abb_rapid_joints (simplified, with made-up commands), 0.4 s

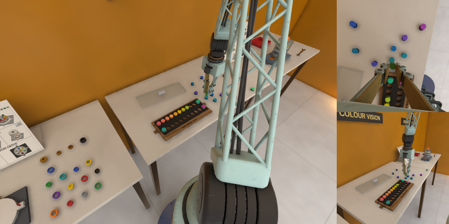R joints 45 43 112 -2 24 -133, 536 -514 943, 0 -2 -100, -100 0 0, 23. Torso joints 218. Camera 43 165 1645, 53 -38 -76, -58 -81 0
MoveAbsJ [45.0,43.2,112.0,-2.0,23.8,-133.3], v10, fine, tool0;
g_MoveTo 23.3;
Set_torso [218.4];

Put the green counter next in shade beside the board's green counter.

MoveAbsJ [39.1,40.8,120.2,-0.7,19.1,-128.6], v300, fine, tool0;
g_MoveTo 0.0;
